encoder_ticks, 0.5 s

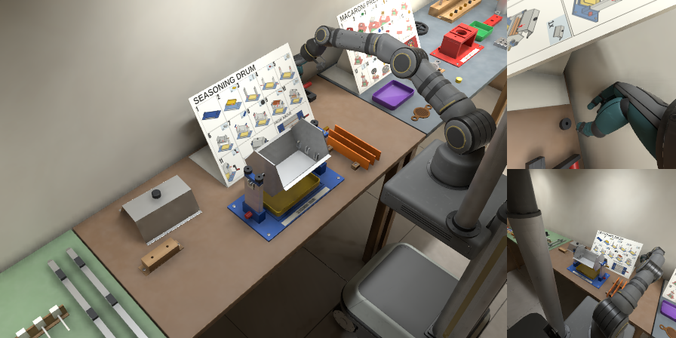R joints 16 66 25 41 5 46 -53, 701 10 85, 6 -3 -100, 78 63 3, 18, tips 13 18 105, 13 60 105, 6 37 62. Torso joints 519. Base. Camera -236 1101 1116, 50 -48 -72, -70 -72 -1
2225,2803,2333,2517,2104,2566,1440,18,13,18,105,13,60,105,6,37,62,519,0,0,2048

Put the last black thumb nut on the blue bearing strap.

2225,2888,2352,2460,2105,2565,1362,18,12,18,105,13,60,105,6,37,62,519,0,0,2048
